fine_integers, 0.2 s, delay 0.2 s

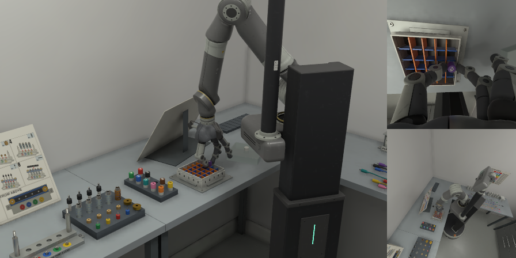R 261 259 60, 5 -8 -100, 51 -85 9, 18, tips 0 -21 176, 30 96 176, 0 20 177, -30 95 176. Camera -1583 871 976, 89 -26 -37, -28 -96 1
26098,25883,6035,29410,8184,371,1765,0,-2133,17555,3034,9613,17613,0,1963,17750,-3034,9468,17621

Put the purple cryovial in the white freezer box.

26082,25884,5963,29429,8184,355,2232,0,-2370,17550,3034,9574,17631,0,2199,17739,-3034,9409,17586
